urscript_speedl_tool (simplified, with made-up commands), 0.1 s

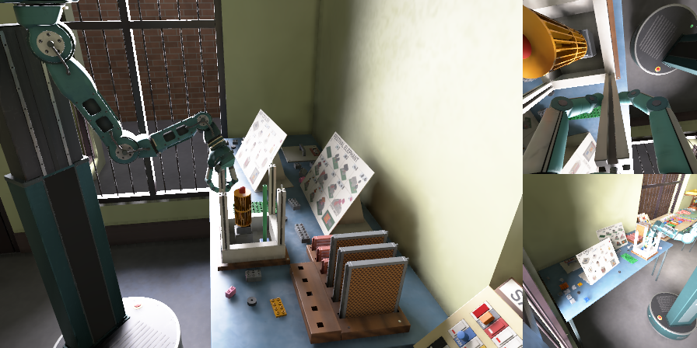R -140 610 1121, -1 100 2, -86 -2 51, 20, tips 0 -18 150, 19 11 151, -13 7 150. Base. Camera 1565, 0 44 90, 100 1 0

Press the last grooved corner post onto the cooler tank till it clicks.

speedl(in_tool([0.000, 0.000, 0.000, 0.00, 0.00, 0.00]), a=5)
rq_move(247)
set_thumb([0.000, 0.000, 0.000])
set_index([0.000, 0.000, 0.000])
set_middle([0.000, 0.000, 0.000])
set_base([0.000, 0.000, 0.00])
